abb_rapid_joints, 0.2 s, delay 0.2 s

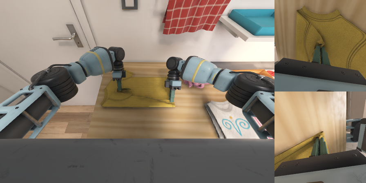R joints 96 25 -92 62 106 -106 -51, 465 -203 25, -66 1 -75, -75 0 66, 3. L joints 98 7 -86 43 92 -100 -54, 551 113 29, -42 0 -91, 91 1 -42, 5. Torso joints 434. Base. Head 0 55. Camera 171 0 533, 57 0 -82, 0 -100 0
T_ROB_R: MoveAbsJ [95.9,25.0,-92.4,61.8,106.1,-106.4,-51.3], vmax, fine, tool0;
T_ROB_R: g_MoveTo 2.9;
T_ROB_L: MoveAbsJ [97.6,7.5,-85.9,42.7,92.3,-100.1,-53.8], vmax, fine, tool0;
T_ROB_L: g_MoveTo 4.7;
Set_torso [433.8];
Set_base [0.0,0.0,0.0];
Set_head [0.0,55.1];

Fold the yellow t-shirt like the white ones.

T_ROB_R: MoveAbsJ [95.8,24.8,-92.4,61.5,106.1,-106.4,-51.5], vmax, fine, tool0;
T_ROB_R: g_MoveTo 0.0;
T_ROB_L: MoveAbsJ [97.5,7.2,-85.9,42.4,92.2,-100.0,-54.0], vmax, fine, tool0;
T_ROB_L: g_MoveTo 6.8;
Set_base [-0.1,-0.1,0.0];
